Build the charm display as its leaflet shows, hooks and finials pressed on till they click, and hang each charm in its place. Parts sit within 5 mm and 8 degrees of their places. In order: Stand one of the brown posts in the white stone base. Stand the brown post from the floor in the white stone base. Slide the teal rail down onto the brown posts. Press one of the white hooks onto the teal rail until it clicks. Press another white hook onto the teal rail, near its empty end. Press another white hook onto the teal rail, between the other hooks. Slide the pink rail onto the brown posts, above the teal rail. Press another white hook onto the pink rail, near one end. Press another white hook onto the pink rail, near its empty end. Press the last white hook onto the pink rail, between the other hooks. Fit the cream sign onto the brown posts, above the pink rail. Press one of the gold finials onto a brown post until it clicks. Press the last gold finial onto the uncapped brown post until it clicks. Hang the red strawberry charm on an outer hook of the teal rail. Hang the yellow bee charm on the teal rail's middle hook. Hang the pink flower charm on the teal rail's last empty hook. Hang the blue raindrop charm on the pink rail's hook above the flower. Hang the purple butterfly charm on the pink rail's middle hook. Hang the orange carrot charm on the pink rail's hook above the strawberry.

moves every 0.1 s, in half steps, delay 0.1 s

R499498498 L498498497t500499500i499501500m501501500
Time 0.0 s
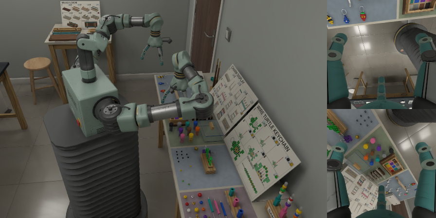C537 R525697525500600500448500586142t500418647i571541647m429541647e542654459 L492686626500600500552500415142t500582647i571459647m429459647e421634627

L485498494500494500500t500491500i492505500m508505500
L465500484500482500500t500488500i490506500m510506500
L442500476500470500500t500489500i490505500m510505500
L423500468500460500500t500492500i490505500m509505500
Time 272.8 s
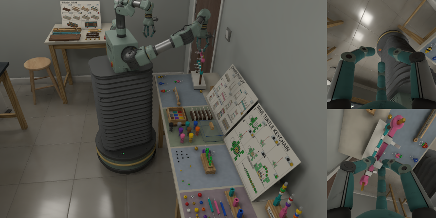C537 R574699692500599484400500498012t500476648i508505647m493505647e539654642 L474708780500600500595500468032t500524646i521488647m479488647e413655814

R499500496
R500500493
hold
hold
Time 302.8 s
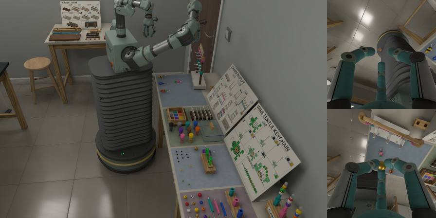C537 R561679695506599513490513401013t500487645i513508646m486508646e535645626 L474708780500600500595500468032t500524646i521488647m479488647e413655814

R576504598
R574520585
R560534560
R542544536
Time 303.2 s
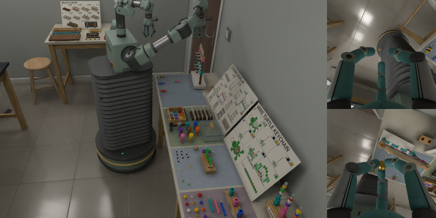C537 R572681710506599513492513401013t500487645i513508646m486508646e534645643 L474708780500600500595500468032t500524646i521488647m479488647e413655814

R524554515
R510560503
R500546497
R498524497502500499500
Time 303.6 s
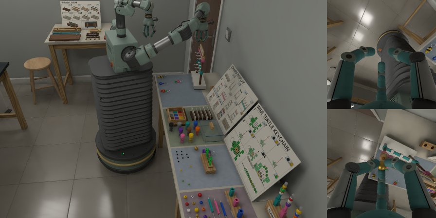C537 R576691714507599513492513401013t500487645i513508646m486508646e536652648 L474708780500600500595500468032t500524646i521488647m479488647e413655814

hold
hold
hold
hold
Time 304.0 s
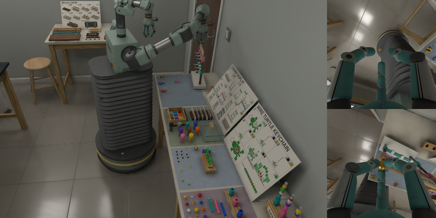C537 R576692714507599513492514401013t500487645i513507646m486508646e537652647 L474708780500600500595500468032t500524646i521488647m479488647e413655814

hold
Ri468483474
R498500494
hold
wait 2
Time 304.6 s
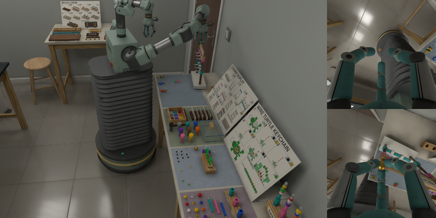C537 R576692714507599513492514401013t500487645i512508646m486508646e537653647 L474708780500600500595500468032t500524646i521488647m479488647e413655814

R496500495
R496502495500500497500
R496506495
R498508497
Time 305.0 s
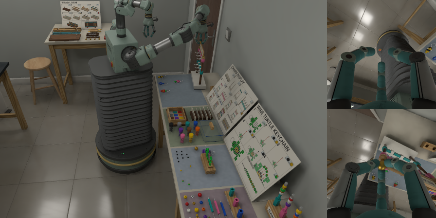C537 R576692713508599513492514401013t500487645i512508646m486508646e537653646 L474708780500600500595500468032t500524646i521488647m479488647e413655814

R498512497
R498512497
R498514497
R498512497
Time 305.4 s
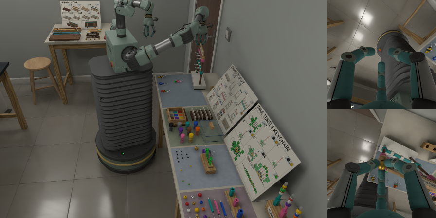C537 R576695713508599513492514401013t500487645i512508646m486508646e538654645 L474708780500600500595500468032t500524646i521488647m479488647e413655814

R498508497
hold
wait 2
R498502497
R498508497t500522487m532484475
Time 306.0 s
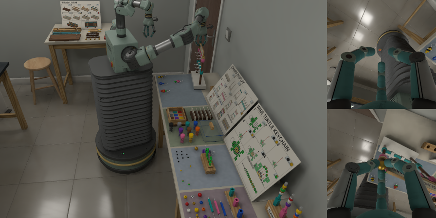C537 R576696713508599513492514401013t500487645i512508646m486508646e539655645 L474708780500600500595500468032t500524646i521488647m479488647e413655814

R498512497
R498514497
R499518496
R500520497
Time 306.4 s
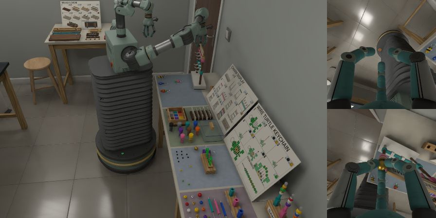C537 R576697713509599514492514401013t500487645i513508646m486508645e539656644 L474708780500600500595500468032t500524646i521488647m479488647e413655814

R500520497
hold
hold
hold
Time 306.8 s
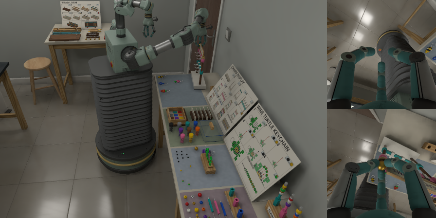C537 R576698713509599514492515401013t500487645i513507646m487508645e539656644 L474708780500600500595500468032t500524646i521488647m479488647e413655814

R502510496t500524485i469482475m530483477
R502504496
R500496497
R499490498
R499490498
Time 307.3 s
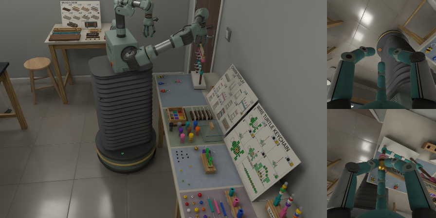C537 R576697713508599513492514401013t500487645i513507646m486508645e539656644 L474708780500600500595500468032t500524646i521488647m479488647e413655814

R498490497
hold
hold
hold
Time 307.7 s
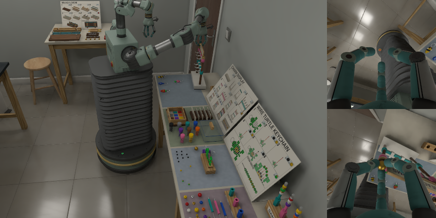C537 R576696713508599513492514401013t500487645i513507646m486508645e539655645 L474708780500600500595500468032t500524646i521488647m479488647e413655814

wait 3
R496496498
hold
hold
R499500498
R499504498
hold
R498502497
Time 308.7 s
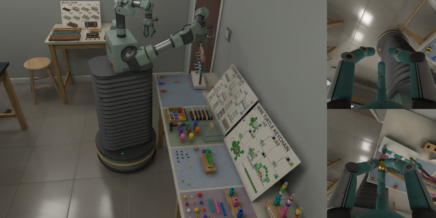C537 R576697714508599513492514401013t500487645i513507646m486508645e539655645 L474708780500600500595500468032t500524646i521488647m479488647e413655814

hold
hold
hold
Rt500513493i483490489m517491490
Rt500499500i499500500m501500500
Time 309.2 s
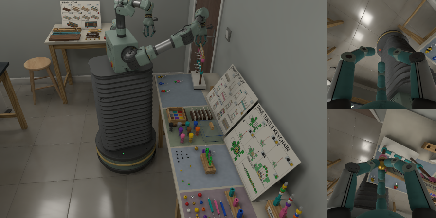C537 R576697714508599513492514401013t500487645i513507646m486508645e539655645 L474708780500600500595500468032t500524646i521488647m479488647e413655814

Rt500499500i501501500m499501500
Rt500498500i502501500m498501500
Rt500497499i502501499m497501499
Rt500492500i507504500m493504500
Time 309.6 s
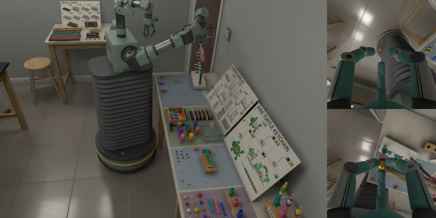C537 R576697714508599513492514401019t500484646i515509646m484509646e539655645 L474708780500600500595500468032t500524646i521488647m479488647e413655814

Rt500492500i507504500m493504500
Rt500494501m496503501
hold
hold
Rt500499500
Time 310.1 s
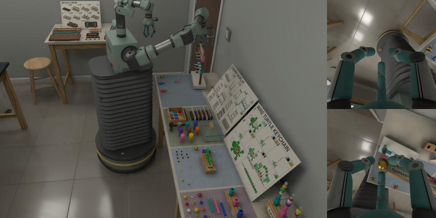C537 R576697714508599513492514401035t500474646i523513646m478513646e539655645 L474708780500600500595500468032t500524646i521488647m479488647e413655814

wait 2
R498472497
R498446497
R498420494
R498412487498504501500
R503404468498508504500
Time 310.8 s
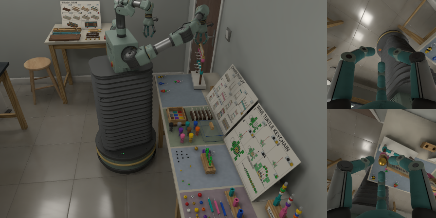C537 R576691714508599514492514401036t500474646i523513646m478513646e537651647 L474708780500600500595500468032t500524646i521488647m479488647e413655814

R508396447496514505500
R513400420496516505500
R516412401496518505500
R518442384496518505500
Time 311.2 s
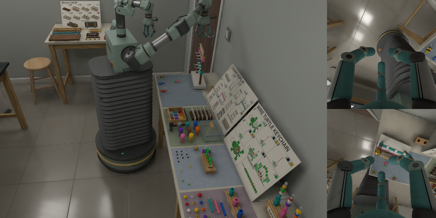C537 R577674707506599511485512402036t500474646i523513646m478513646e530642650 L474708780500600500595500468032t500524646i521488647m479488647e413655814

R519472376496518505500
R521510372495518504500
R520540373494518505500
R517566380494518505500
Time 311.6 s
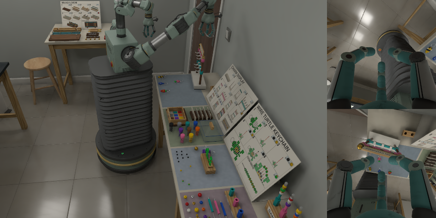C537 R581667687505599509475510404036t500474646i523513646m478513646e530638640 L474708780500600500595500468032t500524646i521488647m479488647e413655814

R516582388495518506500e528552391
R516594398495518504500
R515600404495518504500
R513604410494518505500
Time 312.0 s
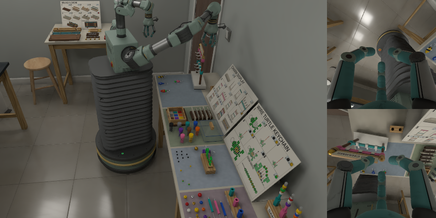C537 R585680668503600505465506407036t500474646i523513646m478513646e534645620 L474708780500600500595500468032t500524646i521488647m479488647e413655814

R512606413494518505500
R512608416495516504500
R512610416497514502500
R512608413
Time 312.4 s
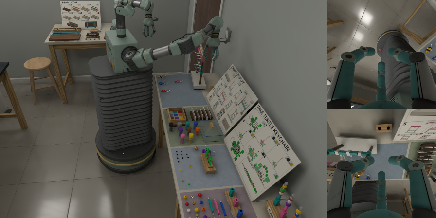C537 R588701652501600501454501411036t500474646i523513646m478513646e537658602 L474708780500600500595500468032t500524646i521488647m479488647e413655814

R514604412498504501500
R512586416
R510568427
R506538451
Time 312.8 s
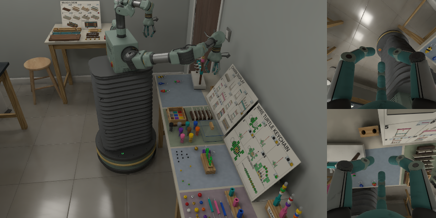C537 R591718637500600500452500412036t500474646i523513646m478513646e536668592 L474708780500600500595500468032t500524646i521488647m479488647e413655814

hold
hold
R497498500
hold
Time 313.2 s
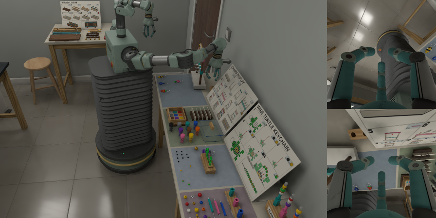C537 R592721633500600500452500412036t500474646i523513646m478513646e536669590 L474708780500600500595500468032t500524646i521488647m479488647e413655814

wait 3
R498498501
hold
hold
B499497495
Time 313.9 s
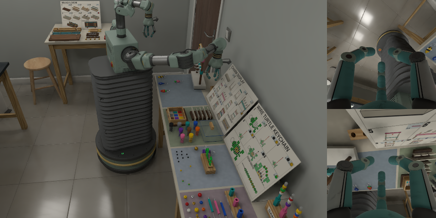C537 R592722633500600500452500412036t500474646i523513646m478513646e536669590 L474708780500600500595500468032t500524646i521488647m479488647e413655814

B497487482
B494473463
R499500488 B491460447
B489453438
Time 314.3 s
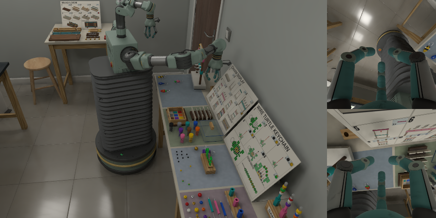C537 R589721617500600499446499416036t500474646i523513646m478513646e529670571 L482709771500600499592500461032t500524646i521488647m479488647e427655805

B488453437
B490459444
B493470459
B496484478
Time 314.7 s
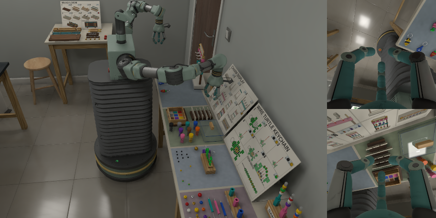C537 R579722569500600501433501426036t500474646i523513646m478513646e514669540 L499708739500600501585501447032t500524646i521488647m479488647e448655787

B499490486
B501483476
B501469458
B500457443
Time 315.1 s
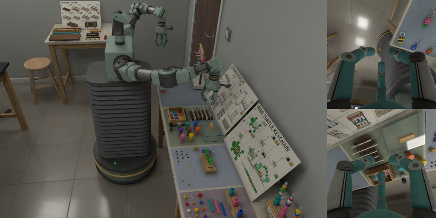C537 R574720559500600499429499430036t500474646i523513646m478513646e507669527 L505709733500600498581499442032t500524646i521488647m479488647e459655778

B500451437
B501452439
B501461450
B500475467
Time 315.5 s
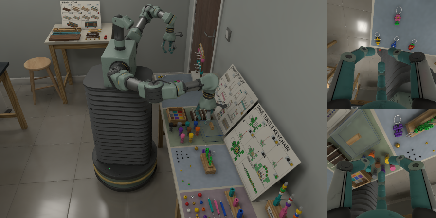C537 R561723516500600501419501442036t500474646i523513646m478513646e491670503 L518708699500600501571501430032t500524646i521488647m479488647e477654758

hold
hold
hold
hold
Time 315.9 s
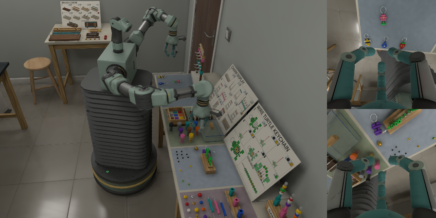C537 R553721505500600500416500446036t500474646i523513646m478513646e484669494 L521709691500600500567500426032t500524646i521488647m479488647e484656750

hold
hold
hold
hold
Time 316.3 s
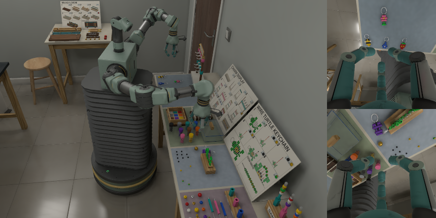C537 R554722504500600500416500446036t500474646i523513646m478513646e484669494 L521708689500600500567500426032t500524646i521488647m479488647e484655749

hold
hold
hold
hold
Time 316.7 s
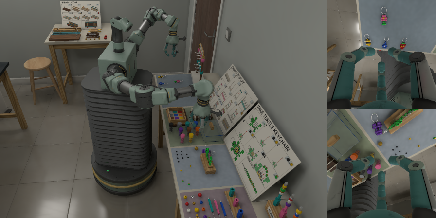C537 R554722505500600500416500446036t500474646i523513646m478513646e484669494 L521708690500600500567500426032t500524646i521488647m479488647e484655749

R497522500
R494548499
R490582497
R486600495
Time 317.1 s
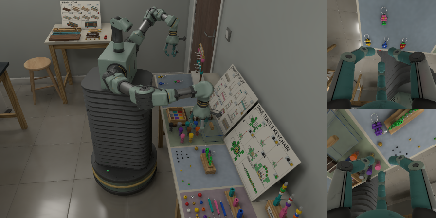C537 R553726504500600500416500446036t500474646i523513646m478513646e483673493 L521708690500600500567500426032t500524646i521488647m479488647e484655749

R489612496
R494610499
R505594506
R511570512
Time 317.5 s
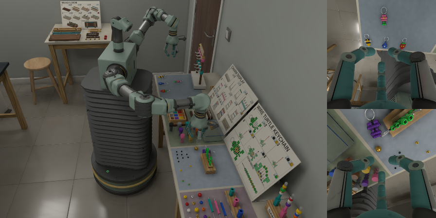C537 R552743504500600500416500446036t500474646i523513646m478513646e483681491 L521708689500600500567500426032t500524646i521488647m479488647e484655749

R511540512
hold
hold
R498498501
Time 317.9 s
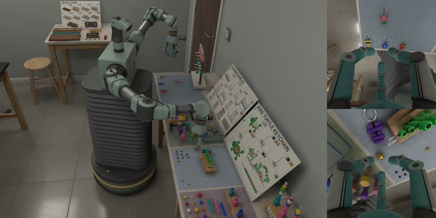C537 R554752505500600500416500446036t500474646i523513646m478513646e485686492 L521708690500600500567500426032t500524646i521488647m479488647e484655749

hold
hold
R500514503
R500530503
R498542504
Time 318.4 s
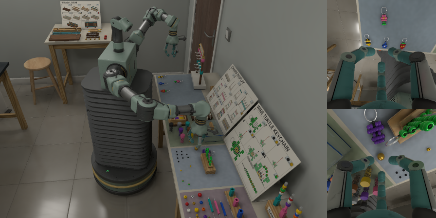C537 R554754505500600500416500446036t500474646i523513646m478513646e485687492 L521708690500600500567500426032t500524646i521488647m479488647e484655749

R500540503
R498534501
R498528501
R497518500
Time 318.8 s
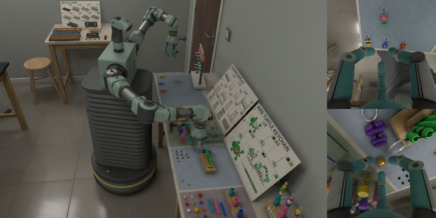C537 R554761506500600500416500446036t500474646i523513646m478513646e486691492 L521708689500600500567500426032t500524646i521488647m479488647e484655749

hold
hold
hold
Rt500503500i497499500m503498500
Rt500504500i496498500
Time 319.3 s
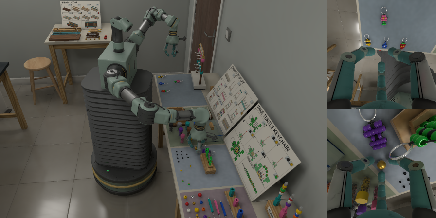C537 R554763506500600500416500446035t500474646i523513646m478513646e486691492 L521708690500600500567500426032t500524646i521488647m479488647e484655749

Rt500504500m504498500
Rt500504500i496498500m504498500
Rt500504500i496498500m504498500
Rt500504500i496498500m504498500
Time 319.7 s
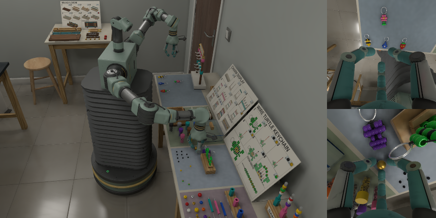C537 R554763506500600500416500446024t500480646i517510646m483510646e486691492 L521708690500600500567500426032t500524646i521488647m479488647e484655749

Rt500504500i496498500m504497500
Rt500504500i496498500m504497500
Rt500504500i496498500m501499500
Rt500504498i494496497m507496497
Rt500514492i481489488m519489488
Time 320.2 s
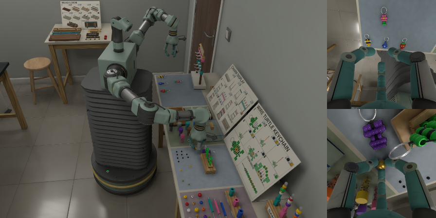C537 R554762506500600500416500446017t500484647i514509647m486509647e486691492 L521708690500600500567500426032t500524646i521488647m479488647e484655749

Rt500518489i477486483m524486483
hold
Ri478488485
Rt500516491
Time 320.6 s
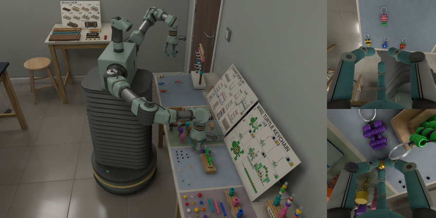C537 R554763506500600500416500446013t500486645i513507646m487507646e486691492 L521708690500600500567500426032t500524646i521488647m479488647e484655749

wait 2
R498478501
R498456501500502500500
R498426504500510500500
R499406508498522501500
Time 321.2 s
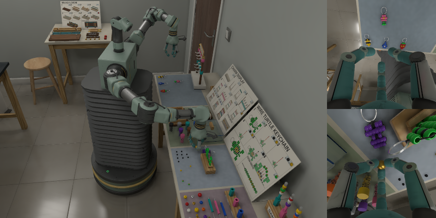C537 R554759506500600500415500447013t500486645i513507646m487507646e486690492 L521708689500600500567500426032t500524646i521488647m479488647e484655749

R503388518498534501500
R507376530500540500500
R512372543500544500500
R516374555500544500500
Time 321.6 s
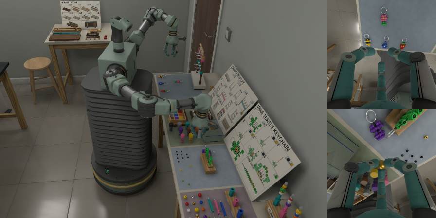C537 R556738510500600500406500467013t500486645i513507646m487507646e486679493 L521708689500600500567500426032t500524646i521488647m479488647e484655749

R520380567500544500500
R521386574500544500500
R523392580500544500500
R524396585500544500500
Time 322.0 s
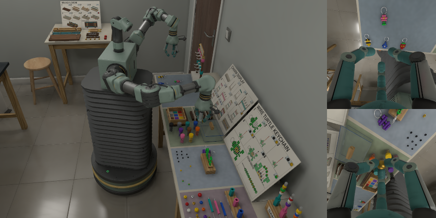C537 R559719521500600500400500492013t500486645i513507646m487507646e492668501 L521708690500600500567500426032t500524646i521488647m479488647e484655749

R526398588500544500500
R524398589500544500500
R526398591500544500500
R524398589500540500500
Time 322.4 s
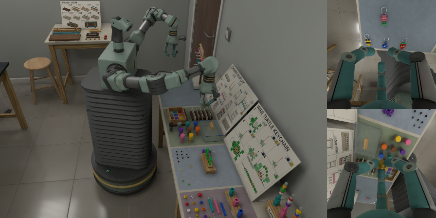C537 R563704534500600500401500515013t500486645i513507646m487507646e497661509 L521708690500600500567500426032t500524646i521488647m479488647e484655749

R525398586500528500500
R524398582500516500500
R520406570
R515420556
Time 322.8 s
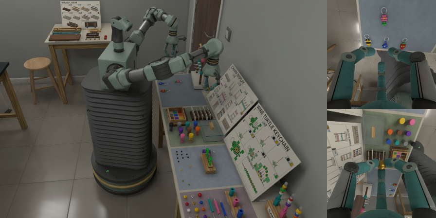C537 R568687549500600500405500531013t500486645i513507646m487507646e503650525 L521708690500600500567500426032t500524646i521488647m479488647e484655749

R508448534
hold
R498492501
hold
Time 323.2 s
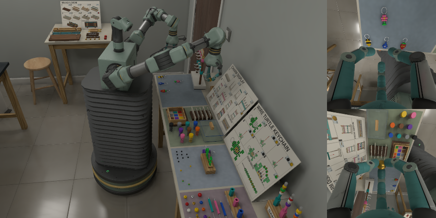C537 R570679555500600500405500531013t500486645i513507646m487507646e505644538 L521708690500600500567500426032t500524646i521488647m479488647e484655749

hold
hold
hold
hold
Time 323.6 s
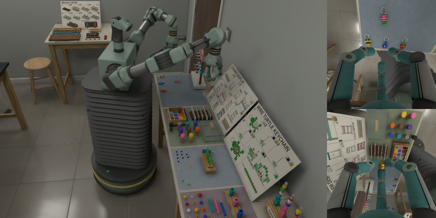C537 R570679555500600500405500531013t500486645i513507646m487507646e505644538 L521708690500600500567500426032t500524646i521488647m479488647e484655749

R495500496
R495500496
hold
hold
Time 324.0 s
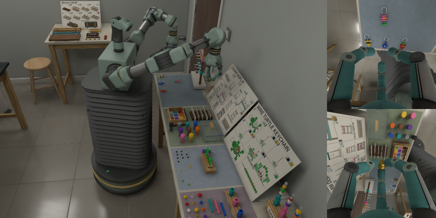C537 R569679555500600500405500531013t500486645i513507646m487507646e505644537 L521708690500600500567500426032t500524646i521488647m479488647e484655749

Ri477489485m523488485
B500500506
B500500516
B500500529
B500501541
